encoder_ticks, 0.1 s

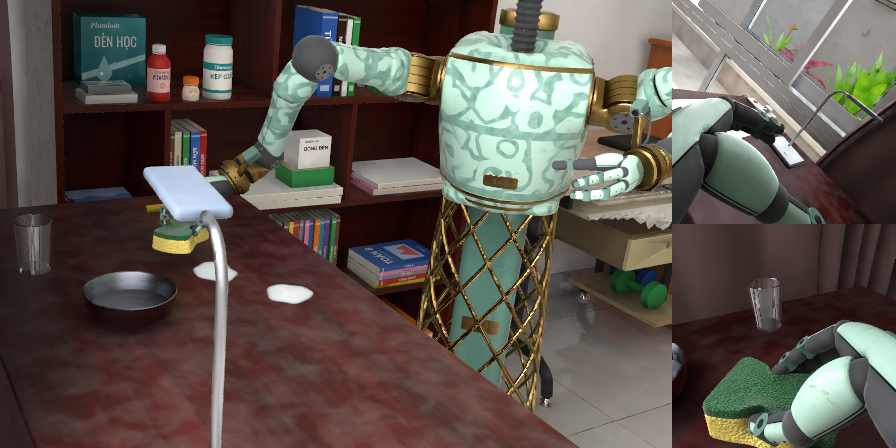R joints 108 31 -39 109 -13 63 93, 347 -501 73, 74 0 -67, 3 -100 3, 35, tips 13 16 105, 18 62 105, 3 65 106. L joints 144 49 13 129 126 -38 -113, 435 95 280, 26 -96 -15, -97 -26 2, 81, tips 13 10 103, 18 -89 104, 3 -89 105. Torso joints 653. Camera 1553 39 567, -92 -21 -34, -25 96 9
3278,2399,1601,3289,1902,2760,3104,35,13,16,105,18,62,105,3,65,106,3683,2604,2195,3521,3485,1614,757,81,13,10,103,18,-89,104,3,-89,105,653

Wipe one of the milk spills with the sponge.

3274,2413,1599,3272,1912,2748,3107,17,13,25,103,18,57,105,3,60,105,3682,2604,2195,3519,3484,1614,758,81,13,10,103,18,-89,104,3,-89,105,653
